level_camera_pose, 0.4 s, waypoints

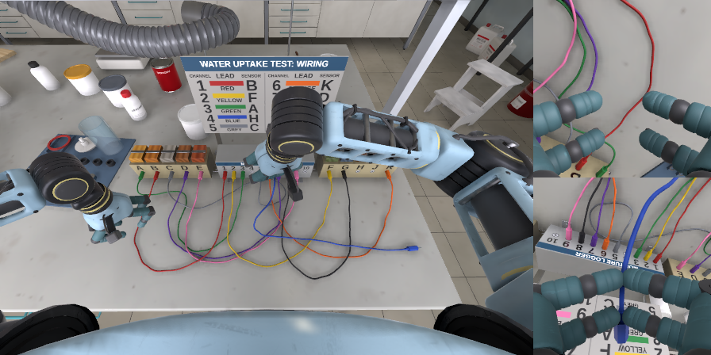R 11 391 286, -13 93 35, -94 1 -35, 0, tips 19 -6 109, 19 7 109, -19 8 109, -19 -9 109. L -337 513 195, 0 100 0, -82 0 -57, 28, tips 19 22 109, 19 -22 109, -19 -22 109, -19 22 109. Base. Head 0 56. Camera 644, 0 83 56, 100 0 0
R503598322487593535406501465000t500500500i500500500m500500500r500500500 L416628299500600500418500443028t500500500i500500500m500500500r500500500 B500500500 E500500

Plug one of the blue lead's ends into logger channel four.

R487639325501600509400501499000t500502499i500496498m500496497r500503497
